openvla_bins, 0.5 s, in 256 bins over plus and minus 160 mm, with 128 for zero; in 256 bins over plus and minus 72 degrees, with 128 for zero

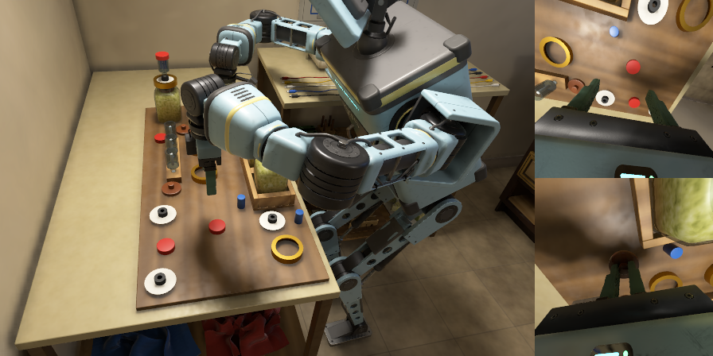R -137 -198 1261, -6 77 64, 20 64 -74, 16. L -134 -2 889, -5 77 63, 23 63 -75, 81. Base. Camera 735, 5 -77 -64

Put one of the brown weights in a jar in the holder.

150 71 63 127 128 128 22 128 128 128 128 128 128 189 128 128 128
